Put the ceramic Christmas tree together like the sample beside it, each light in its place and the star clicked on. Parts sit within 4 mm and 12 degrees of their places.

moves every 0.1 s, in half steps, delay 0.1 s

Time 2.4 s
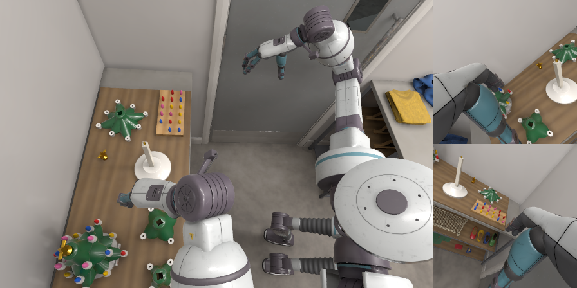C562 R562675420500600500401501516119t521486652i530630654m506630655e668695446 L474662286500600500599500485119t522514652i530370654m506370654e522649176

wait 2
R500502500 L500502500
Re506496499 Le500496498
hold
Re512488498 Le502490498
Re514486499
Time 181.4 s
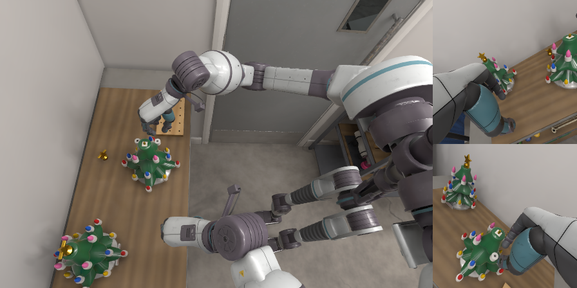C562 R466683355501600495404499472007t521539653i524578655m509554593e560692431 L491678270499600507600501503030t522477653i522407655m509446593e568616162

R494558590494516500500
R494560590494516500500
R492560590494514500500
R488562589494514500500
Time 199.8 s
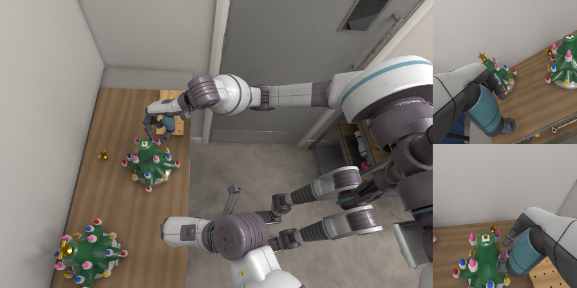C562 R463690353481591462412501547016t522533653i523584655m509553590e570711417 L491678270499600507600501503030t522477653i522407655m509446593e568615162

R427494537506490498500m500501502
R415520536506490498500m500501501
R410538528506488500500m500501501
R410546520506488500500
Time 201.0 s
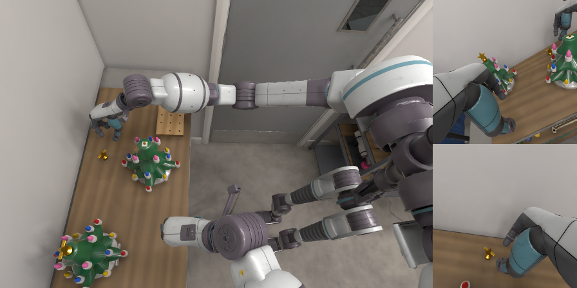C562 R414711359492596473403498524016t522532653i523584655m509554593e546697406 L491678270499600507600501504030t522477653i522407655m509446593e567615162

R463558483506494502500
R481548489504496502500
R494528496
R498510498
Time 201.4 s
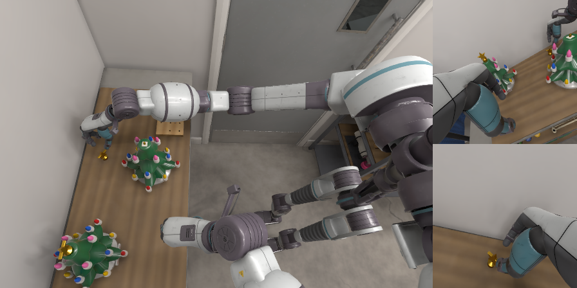C562 R405722356493597475402498519016t522532653i523584655m509554593e542696399 L491678270499600507600501504030t522477653i522407655m509446593e567615162

R500500500
hold
R500504498
R499524492498498500500
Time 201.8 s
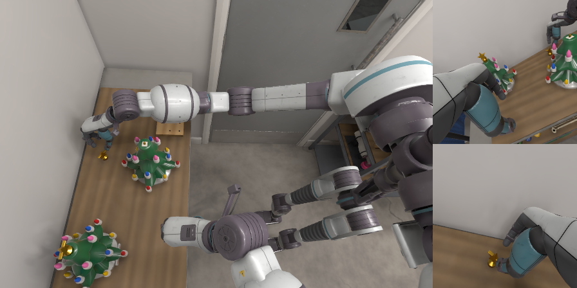C562 R405724356492597476402497518016t522532653i523584655m509554593e542696399 L491678270499600507600501503030t522477653i522407655m509446593e568615162

R499544484
R501544486
R499528492
R498518496
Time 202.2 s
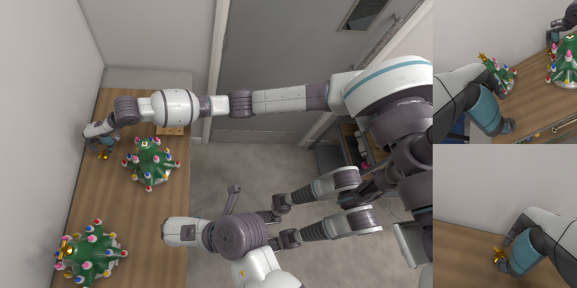C562 R405730354493596475402497517016t522532653i523584655m509554593e543698397 L491678270499600507600501504030t522477653i522407655m509446593e567616162

R500518494
R500514496
hold
hold
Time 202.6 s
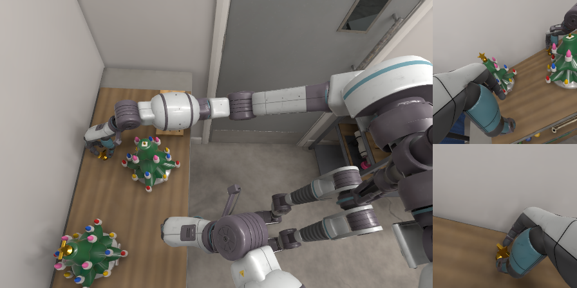C562 R405735352493596475402497518016t522532653i523584655m509554593e543699396 L491678270499600507600501503030t522477653i522407655m509446593e568615162

hold
Ri500498500
Rt500503500i501495500
hold
Rt499503500i500495500
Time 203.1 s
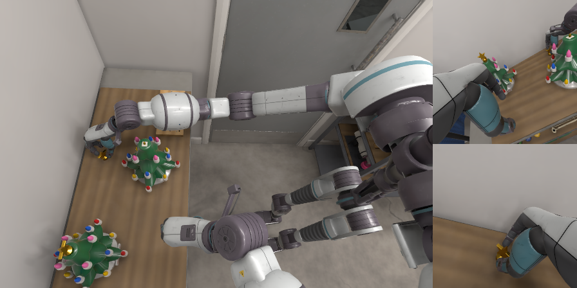C562 R404735352493596475402497518014t522534653i523581655m509554593e543699396 L491678270499600507600501503030t522477653i522407655m509446593e568615162

Rt499503500i500495500
Ri500495500
Rt500503500i500495500
Rt500503500i500495500
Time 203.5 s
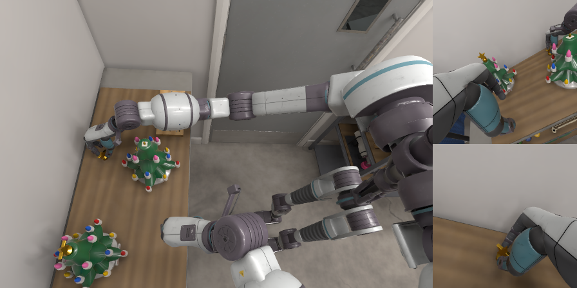C562 R404735352493596475402497518007t521537653i524575655m509554593e543699396 L491678270499600507600501503030t522477653i522407655m509446593e568615162

Rt500503500i500495500
Rt500503501i501495500
Rt500503501i501495500
Rt500504500i501495500
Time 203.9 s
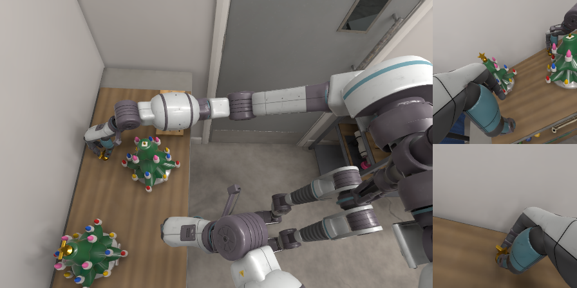C562 R404735352493596475402497518001t521540653i524569655m509554593e543699396 L491678270499600507600501503030t522477653i522407655m509446593e568615162

Rt500502499i500498499
Rt501507498i501494498m500500499
Rt502512496i502489495m500499496
Rt502516495i502485494
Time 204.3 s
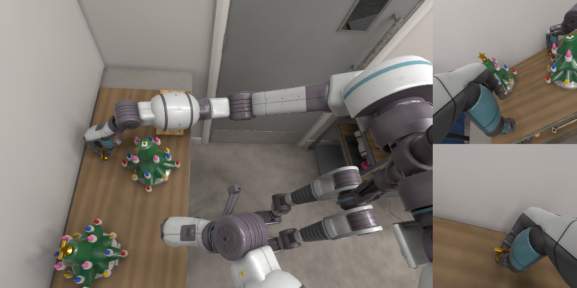C562 R404735352493596475402497518000t521542653i525567655m509554593e543699396 L491678270499600507600501503030t522477653i522407655m509446593e568615162

R500496500t502514496m500500496
R502478500m500500496
R506454500t503514496m500500496e495488516
R516432497m500500496
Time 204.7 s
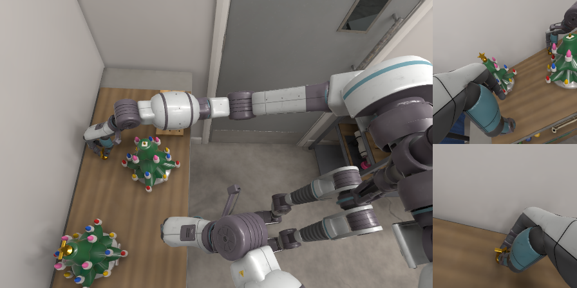C562 R405732352492596475402497518000t520544653i525566654m509554587e543699396 L491678270499600507600501503030t522477653i522407655m509446593e568615162

R530418494
R543410491m500500496
R551408489
R557412488m500500497
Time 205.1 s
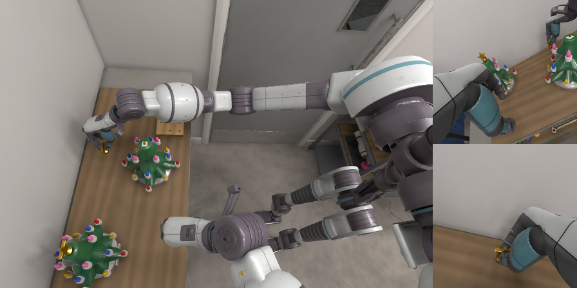C562 R412714351492596475402496518000t520544653i525566654m509554582e544697401 L491678270499600507600501503030t522477653i522407655m509446593e568616162

R561414486m500501498
R563414488
R565416488t504514496m500502498e502486524
R569420485e502486524
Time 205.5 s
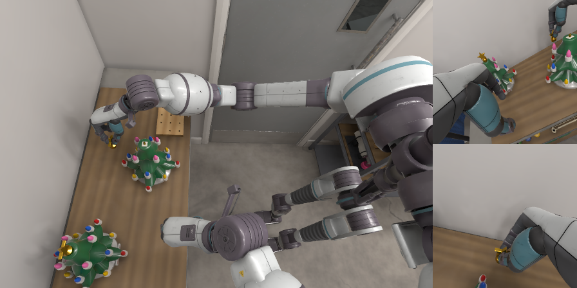C562 R424695349491596475402496518000t520544653i525566654m509555580e546696406 L491678270499600507600501503030t522477653i522407655m509446593e568616162

R571422485
R575428485
R579432483
R579444483
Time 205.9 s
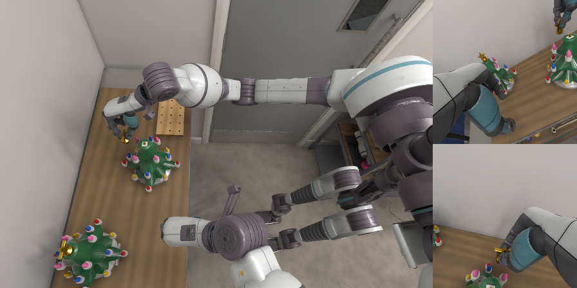C562 R440679345491596475402496518000t521544653i525566654m509556578e547694411 L491678270499600507600501503030t522477653i522407655m509446593e568616162

R575458487
R557484490
R537506492
R518514497
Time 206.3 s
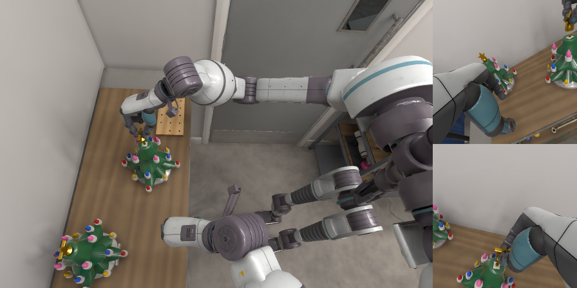C562 R454672343491596475402496518000t521544653i525566654m509556578e548695413 L491678270499600507600501503030t522477653i522407655m509446593e568615162

hold
hold
hold
hold
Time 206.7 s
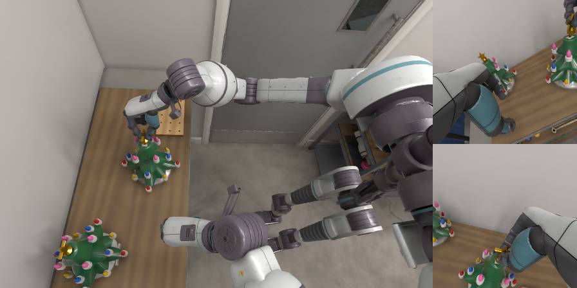C562 R455674343492596475402497518000t521544653i525566654m509556578e550696413 L491678270499600507600501503030t522477653i522407655m509446593e568615162

R496500498500496500500
R492500497502494500500
R494504498
R498510498500498500500
R500512500
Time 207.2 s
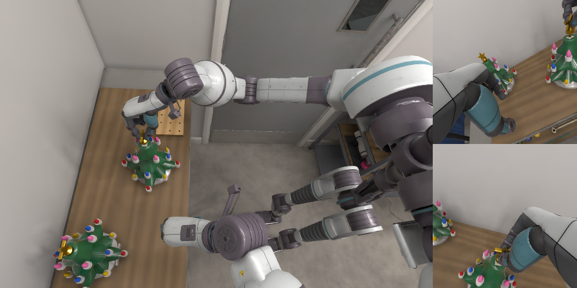C562 R454674342493597475401497515000t521544653i525566654m509556578e549695413 L491678270499600507600501503030t522477653i522407655m509446593e568615162

R502510500
R502510500
R500512500
R498512500
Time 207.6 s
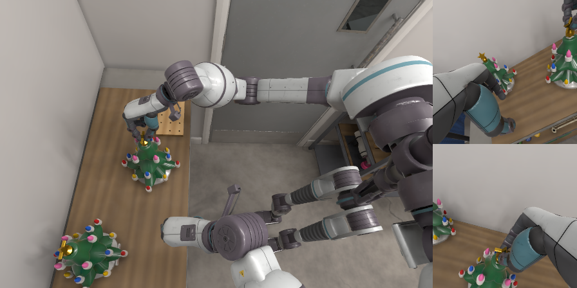C562 R455676342493597475401497514000t521544653i525566654m509556578e551697413 L491678270499600507600501503030t522477653i522407655m509446593e568615162

R500512500
R500510500
R500510500
R500510500
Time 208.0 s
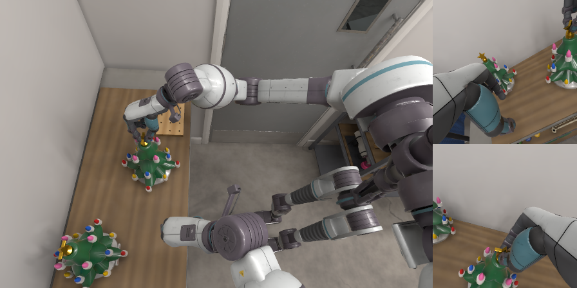C562 R455678342493597475401497514000t521544653i525566654m509556578e552698414 L491678270499600507600501503030t522477653i522407655m509446593e568615162

hold
R498502500
hold
R500502498
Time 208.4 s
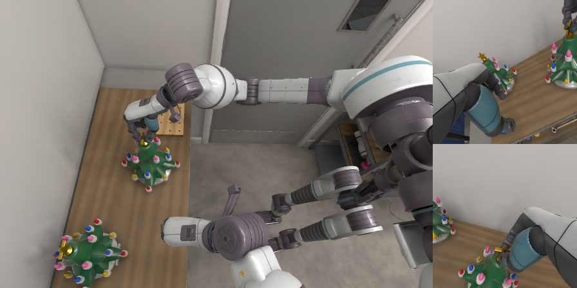C562 R455678343493597475401496515000t521544653i525567655m509556578e552698414 L491678270499600507600501503030t522477653i522407655m509446593e567616162

hold
Rt505513496i502486495
hold
R500500498
R500498498
R500496498
hold
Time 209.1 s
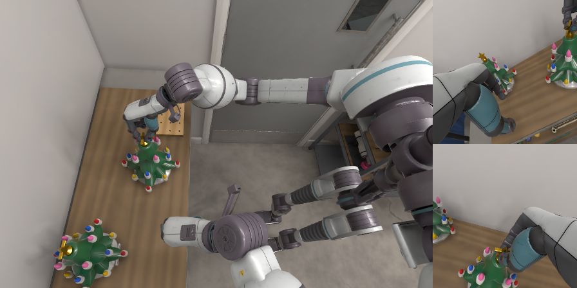C562 R454678343493597475401497515000t521544653i525567655m509556578e551698414 L491678270499600507600501503030t522477653i522407655m509446593e567616162

hold
R500500500
hold
hold
hold
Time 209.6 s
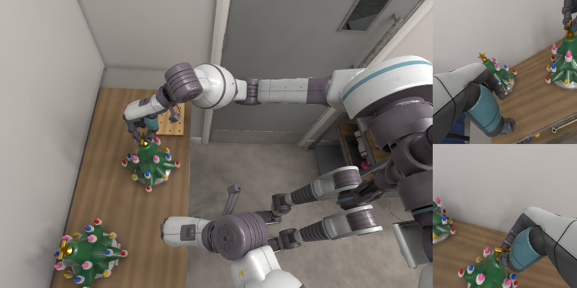C562 R454678343493597475401497514000t521544653i525567655m509556578e552698414 L491678270499600507600501503030t522477653i522407655m509446593e568615162

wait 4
Rt504510497i502489496
Rt501503499i500496499
Rt500499500i500501500
hold
Ri500501500
Rt501499500i500501500
Rt501497500i500503500
Rt501493500i499509499m500498503
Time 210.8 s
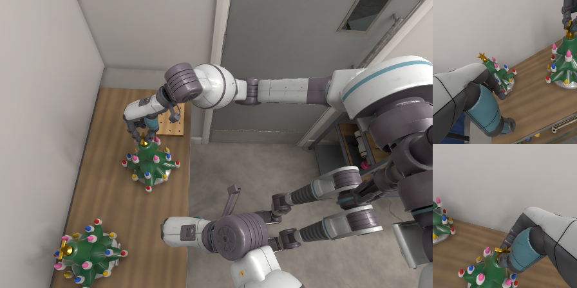C562 R454678343493597475401497514000t521542653i525569655m509556578e551698414 L491678270499600507600501503030t522477653i522407655m509446593e568615162

Rt500490500i498512499m500499505
Rt500490500i498512500m500499510
Rt500495500m500501506
Rt500499500m500500503
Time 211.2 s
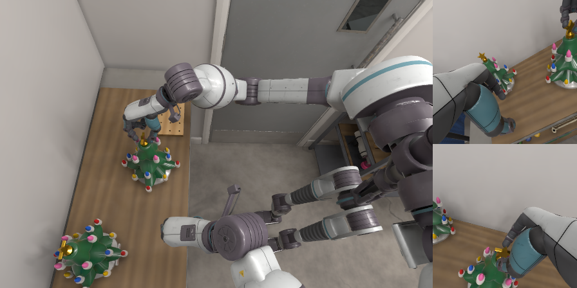C562 R454678343493597475401497514016t521531653i523582655m509554586e551698414 L491678270499600507600501503030t522477653i522407655m509446593e567615162

R500496500t500501500m500500503
R500474500m500500503
R502452504
R502448524502498498500m500500503
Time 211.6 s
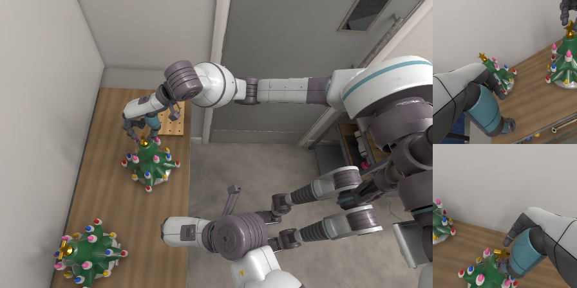C562 R454674343493597475401497515017t521532653i523584655m509555590e550697413 L491678270499600507600501503030t522477653i522407655m509446593e567616162

R503460550504494496500
R505474580506490496500
R507484599508488499500m500500501
R509488605508488499500
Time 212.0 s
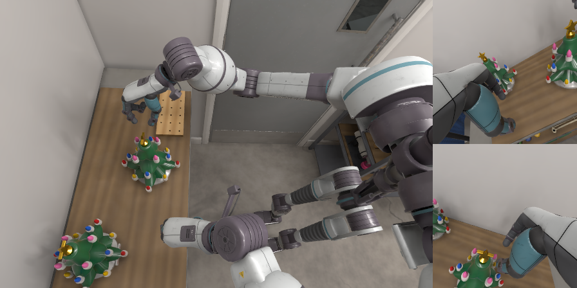C562 R455667352496597478401498510017t521532653i523584655m509554592e549691419 L491678269499600507600501503030t522477653i522407655m509446593e568615162

R509488601508488497500
R510488593508490497500
R510488585508490497500
R509492569506492496500
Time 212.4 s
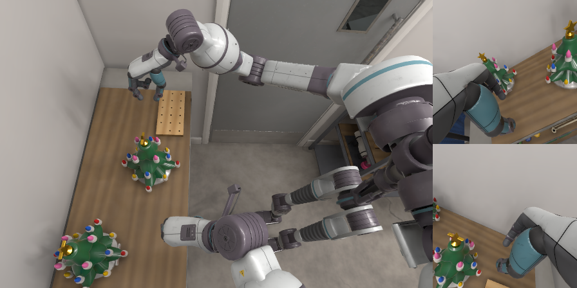C562 R457665376499599484400499501017t521532653i523584655m509554592e556686432 L491678270499600507600501503030t522477653i522407655m509446593e568615162

R508496553504494498500
R504500528
hold
R500500500
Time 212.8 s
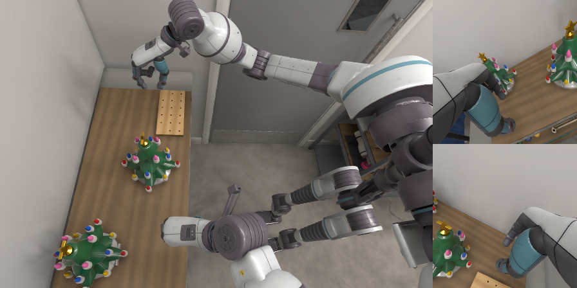C562 R459664386501599486400500497017t521532653i523584655m509554592e560683438 L491678270499600507600501503030t522477653i522407655m509446593e568616162

hold
R500500500
hold
hold
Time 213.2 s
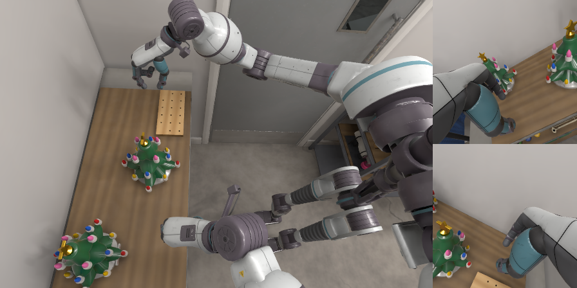C562 R459664386501599487400500497017t521532653i523584655m509554592e560683438 L491678270499600507600501503030t522477653i522407655m509446593e567616162

hold
hold
hold
hold
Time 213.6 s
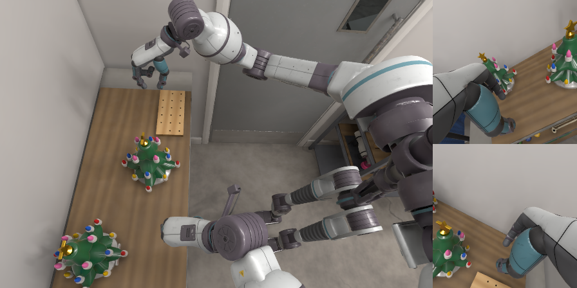C562 R459664386501599487400500497017t521532653i523584655m509554592e560683438 L491678270499600507600501503030t522477653i522407655m509446593e567615162

hold
hold
hold
hold
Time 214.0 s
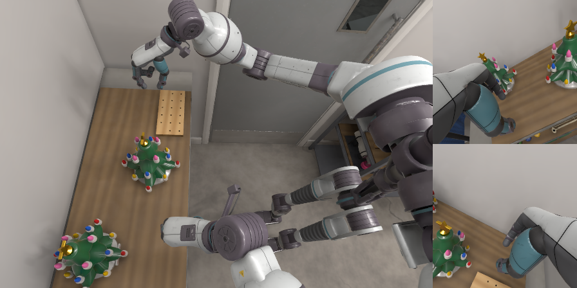C562 R459664386501599487400500497017t521532653i523584655m509554592e560683438 L491678270499600507600501503030t522477653i522407655m509446593e567615162

done
